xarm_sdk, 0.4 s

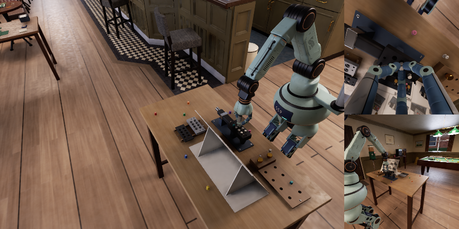R 435 59 121, 0 0 -100, -9 100 0, 7, tips 0 -11 146, 10 6 146, -10 6 147. Base. Camera 1058 739 1003, -24 -70 -67, -92 39 -8
arm.set_servo_cartesian([434.8, 58.8, 121.1, 179.9, 0.2, -174.8])
arm.set_gripper_position(41)
arm.move_thumb(0.0, -11.5, 146.2)
arm.move_index(9.9, 5.6, 146.5)
arm.move_middle(-9.7, 6.0, 146.6)
base.move(0.0, 0.0, 0.0)

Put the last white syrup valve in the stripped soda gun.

arm.set_servo_cartesian([434.1, 58.4, 116.0, 179.9, 0.2, -174.9])
arm.set_gripper_position(0)
arm.move_thumb(0.0, -3.2, 141.9)
arm.move_index(-0.5, -0.8, 140.6)
arm.move_middle(1.2, -0.5, 140.7)
